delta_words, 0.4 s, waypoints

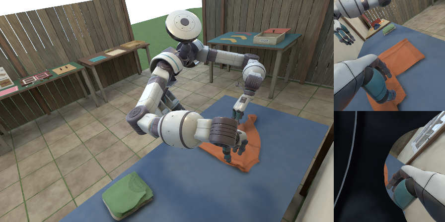R 193 615 520, 0 100 1, 74 -1 68, 41, tips 22 27 153, 30 89 154, 6 89 154. L 357 754 917, 0 100 0, 69 0 73, 42, tips 22 -27 153, 30 -89 155, 6 -89 154. Base. Camera 828, -8 56 83, 99 15 0

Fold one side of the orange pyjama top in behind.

R right 0 open 1t500500500i500501500m500500500 L down 53 away 1 open 1t500500500i500499499m500499500 B500500500
